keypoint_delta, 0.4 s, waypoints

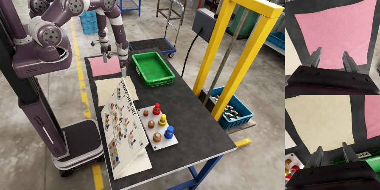R -94 735 956, 1 100 0, -20 0 98, 63. L -254 783 1199, 1 100 0, 1 0 100, 68. Base. Camera 1660, 4 70 71, 100 -5 0

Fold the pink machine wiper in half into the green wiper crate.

R449521567458501503541500499 L481505550532499491465500514 B500500500
